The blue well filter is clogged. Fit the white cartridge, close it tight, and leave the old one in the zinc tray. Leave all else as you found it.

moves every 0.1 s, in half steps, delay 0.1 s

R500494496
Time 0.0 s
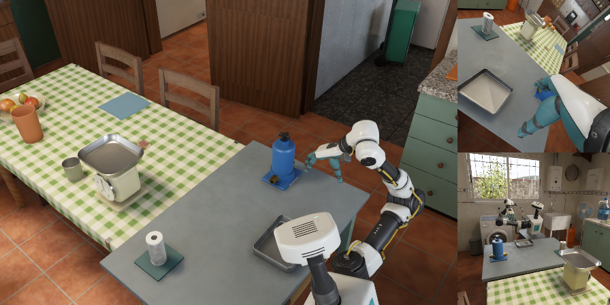C539 R572737516500600500416500554096t515488623i521606624m504606625r487607622l472604602e640753499

hold
Ri501500500r500489501l500498501
R499492497i502500500m501500500r500458494l502476507
Ri502500500m502500500r502437467l506446496
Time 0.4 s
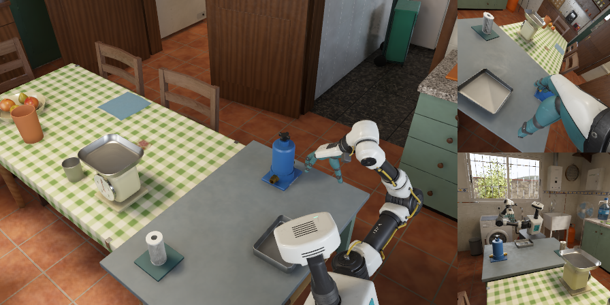C539 R572737516500600500416500554096t515488623i522605624m504606625r487599622l472602603e639754500

Rm502500500r503449447l507439468
Rr502477457l505462455
Rl501489465
Rr500500496l500500486
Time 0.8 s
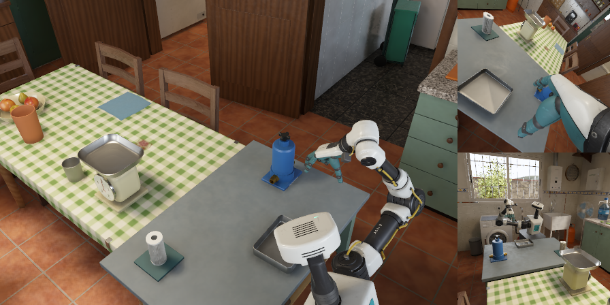C539 R572737516500600500416500554096t515488623i523606624m506606625r490539572l479538570e639753499

Rr500500498l501500497
R500490496r500500498l501500498e496502505
R501484494r500500498e494498508
R502476494r500500498l500500498e489494515
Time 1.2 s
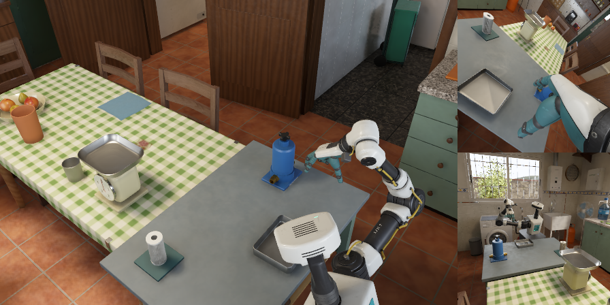C539 R572737516500600500416500554096t515488623i523606624m506606625r490539569l479538562e639753499

R502468494502500501500r500500498e481490524
R500460496l500500499e477484527
R498452495r500501499l500501499e483470519
R501442494r500501499e511446494
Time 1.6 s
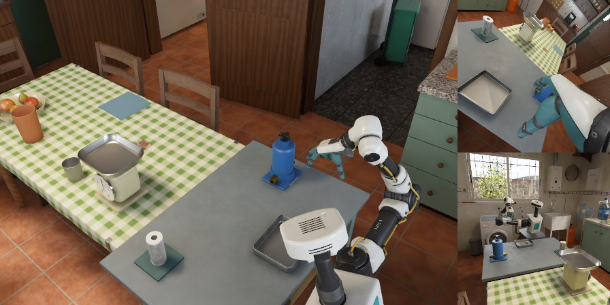C539 R573731516499600500416499554096t515488623i523606624m506606625r490539567l479538560e637751502

R510426487503500503500e559410445
R522410479506500507500e585384408
R528406475507500509500e566398422
R524418480505500509500e530438470
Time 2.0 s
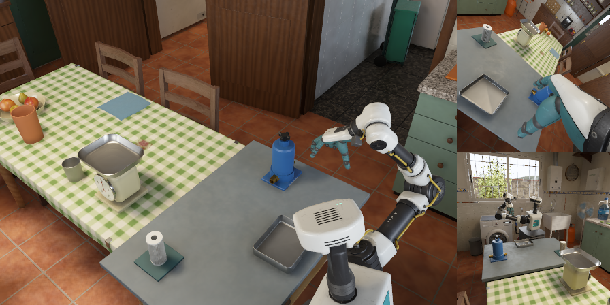C539 R576717513497600503416496554096t515488623i523606624m506606625r490540566l479539560e647733492

R517432486503500508500e510466502
R515436489504500506500e510466502
R519434486504500506500e514460493
R519434482504500506500e512462497
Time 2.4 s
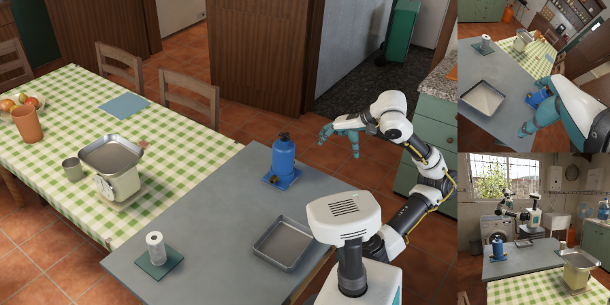C539 R580705511492600505416491553096t515488623i523606624m506606625r490540566l479539560e653722486

R516440483e502470510
R491454501499500497500e495458517
R457478523494500489500e484442522
R440494533491500485500e483430519
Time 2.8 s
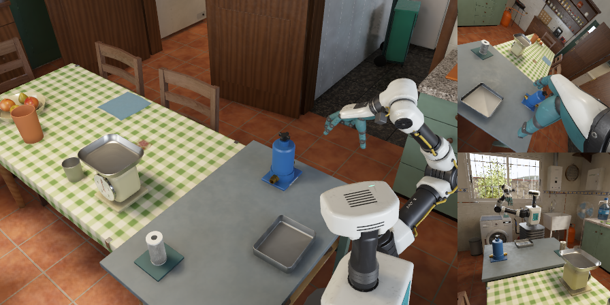C539 R583694509490599506416488553096t515488623i523606624m506606625r490540566l479539560e655712485

R447494527492500488500e484438517
R467480516497502492500e490448513
R484466506e498450506
R494458499500500500500e499460508
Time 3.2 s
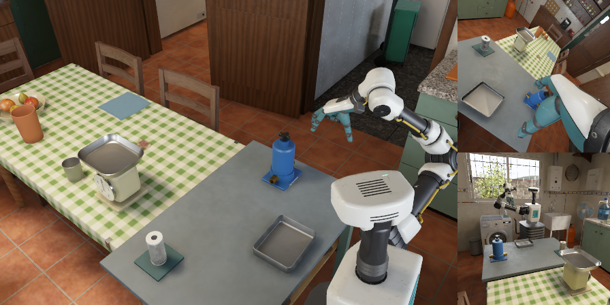C539 R573692515499600501416499554096t515488623i523606624m506606625r490540566l479539560e653698487

R497458497e498468510
R496456498500500500500e503462503
R498454499e504458502
R500446496502500501500e506452496
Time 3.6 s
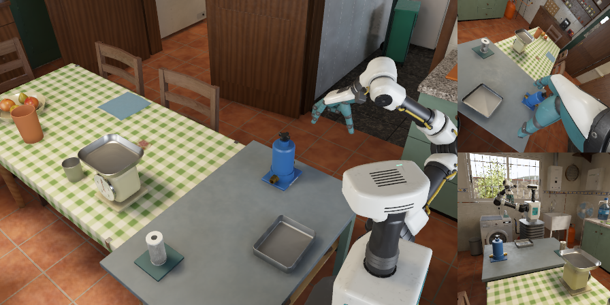C539 R573684515499600500416499554096t515488623i523606624m506606625r490540566l479539560e654688486

R501444492501500503500e503464503
R506440492501500503500e505464504
R506440492503500503500e504466506
R505440493e506460501
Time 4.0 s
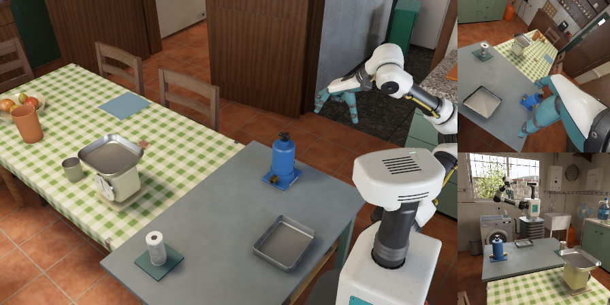C539 R575674514498600501416497554096t515488623i523606624m506606625r490540566l479539560e656678485

R503440493501500503500e506456496
R503440493501500503500e504458500
R501446494e501470509
R500446496502500501500e497470512
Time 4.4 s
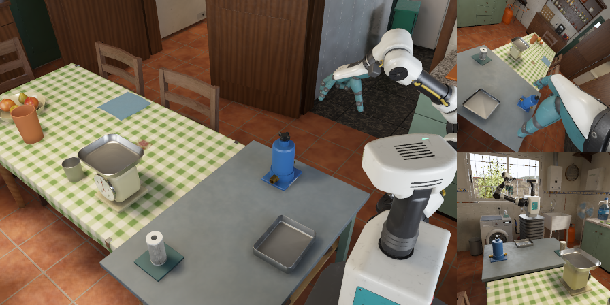C539 R577662513496600503416495554096t515488623i523606624m506606625r490540566l479539560e658668483

R500446496502500501500e498468510
R500444496e499464506
R500444496e499462506
R499446497500500500500e494468513
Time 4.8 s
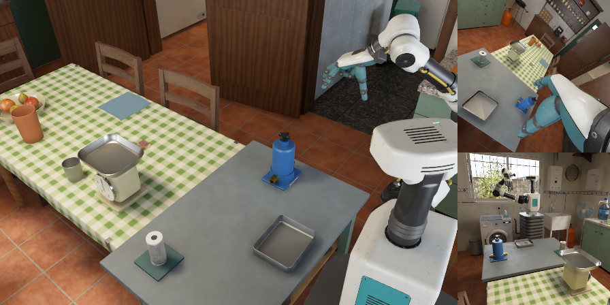C539 R578652513495600504416494554096t515488623i523606624m506606625r490540566l479539560e659660483

R497452497e484488532
R494460498e396574616
R494468499502500501500e356592632
R488478502e385562592
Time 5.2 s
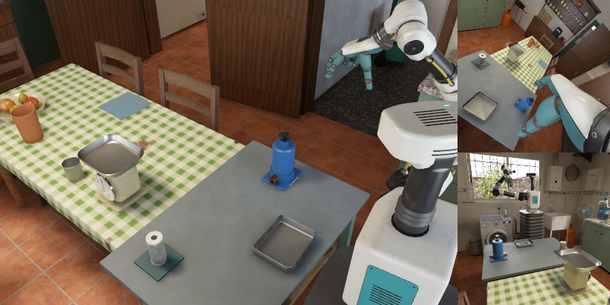C539 R579644512494600504416493554096t515488623i523606624m506606625r490540566l479539560e655658490

R489490500e452518532
R498494495499500497500e497500503
R501492492e501500498
hold
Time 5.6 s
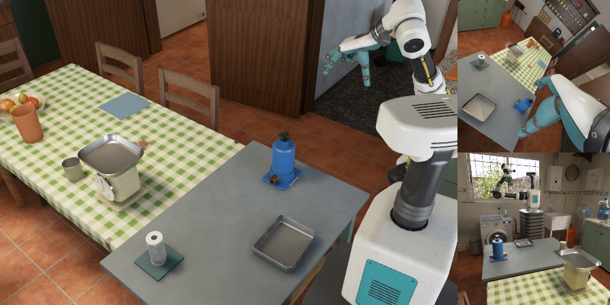C539 R578643513494600504416493554096t515488623i523606624m506606625r490540566l479539560e640665502

hold
hold
hold
B499497502
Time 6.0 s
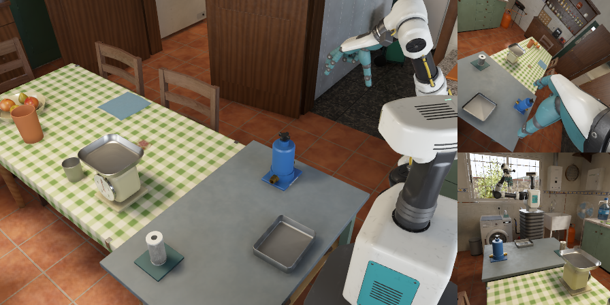C539 R578642512494600504416493553096t515488623i523606624m506606625r490540566l479539560e640665502

B496492507
B493485512
B491479517
B489474521
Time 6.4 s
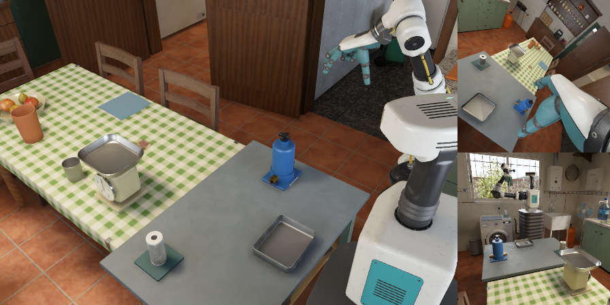C539 R578642515494600504414493551096t515488623i523606624m506606625r490540566l479539560e641665505

B487470524
B485467527
B485467528
B485466528
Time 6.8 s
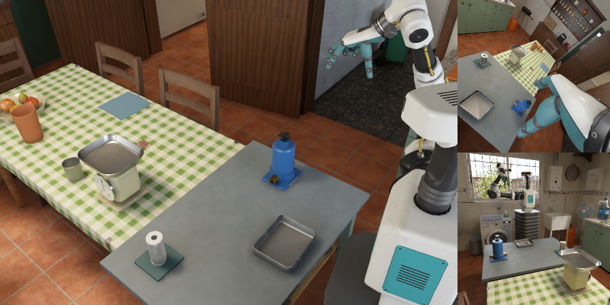C539 R582642523494600503411493545096t515488623i523606624m506606625r490540566l479539560e644665516

B486468526
B487470524
B489475521
B491479517
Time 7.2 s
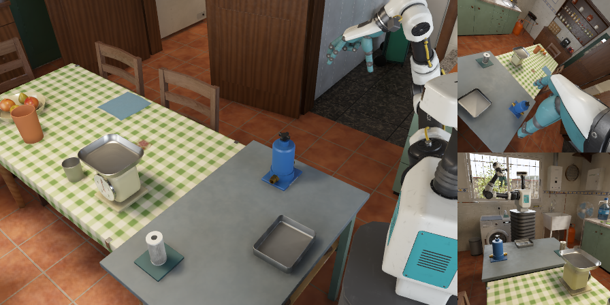C539 R584642530493600502408493539096t515488623i523606624m506606625r490540566l479539560e646665530

B494486512
B496492507
hold
hold
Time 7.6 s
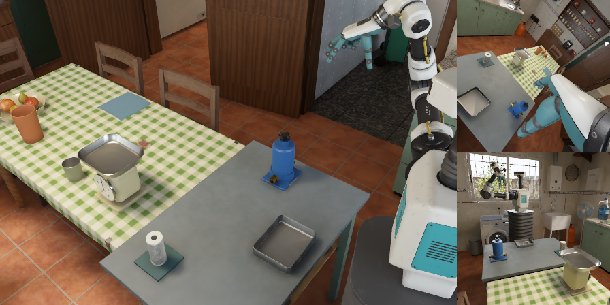C539 R584643535493600502407493535096t515488623i523606624m506606625r490540566l479539560e646666537

hold
hold
hold
hold
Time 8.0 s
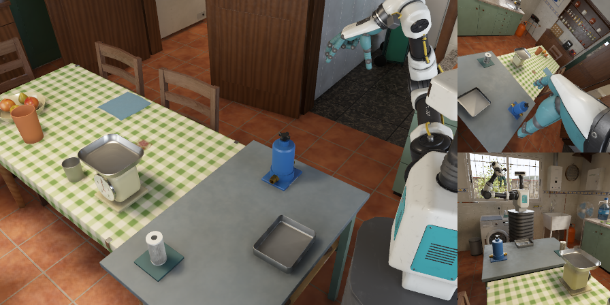C539 R584642534493600502407493535096t515488623i523606624m506606625r490540566l479539560e646666536

hold
hold
hold
R494494498
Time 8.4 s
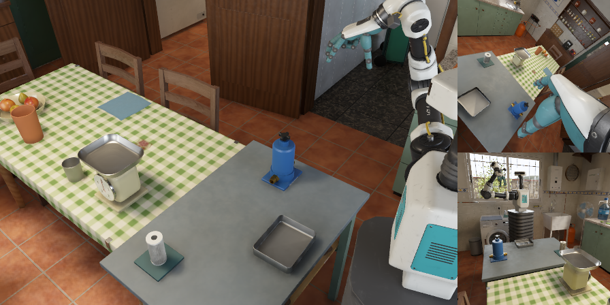C539 R584642534493600502407493535096t515488623i523606624m506606625r490540566l479539560e646665536

R490494502499502502500
R485492511497504503500
R474490519495506507500
R461492531493510510500
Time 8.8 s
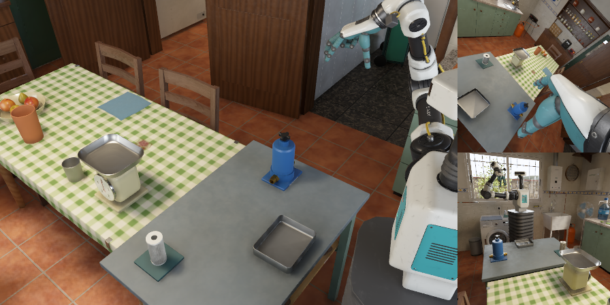C539 R583642535492600502407492536096t515488623i523606624m506606625r490540566l479539560e647665536

R453496543491514511500
R447500553490518513500
R438506563488522512500
R434516574487526514500
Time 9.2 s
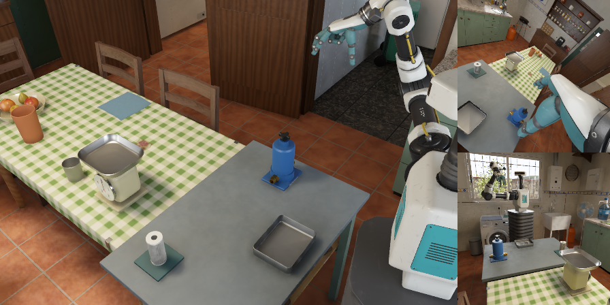C539 R573643546483598496413487547096t515488623i523606624m506606625r490540566l479539560e641669538

R428528582486530513500
R431542590486534512500
R430556592485536509500
R432574597487538505500
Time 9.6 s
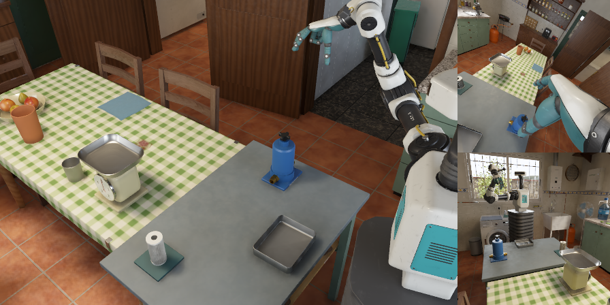C539 R559650563473596489426486566096t515488623i523606624m506606625r490540566l479539560e629676539

R438592595488540502500
R446608590490542498500
R458622584494542493500
R467630573496540489500
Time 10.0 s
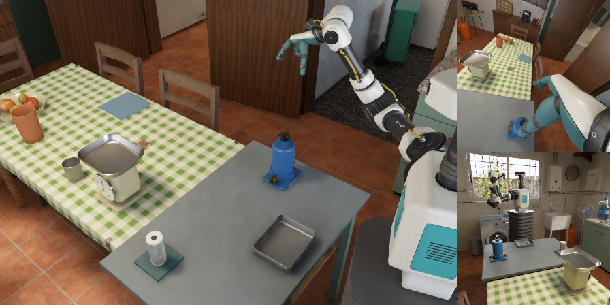C539 R548667580469594488444492582096t515488623i523606624m506606625r490540566l479539560e617688538

R476638561497538486500
R485640550499536482500
R494636539502532479500
R502628527503528477500
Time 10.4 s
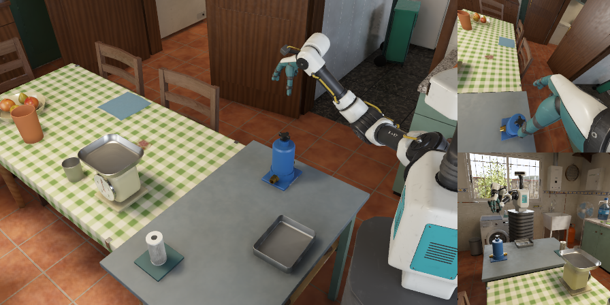C539 R543698595477597493469500595096t515488623i523606624m506606625r490540566l479539560e609701533

R508620517505524478500
R511608509505520478500
R512592503506516481500
R512574498504512485500
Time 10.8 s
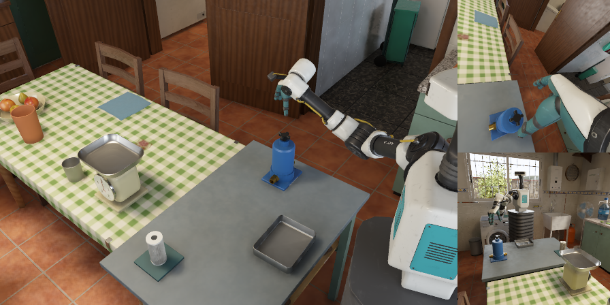C539 R545723599491600498485501599096t515488623i523606624m506606625r490540566l479539560e605712527

R511556496503508488500
R509536495502504490500
R506518496
R503504497501502498500
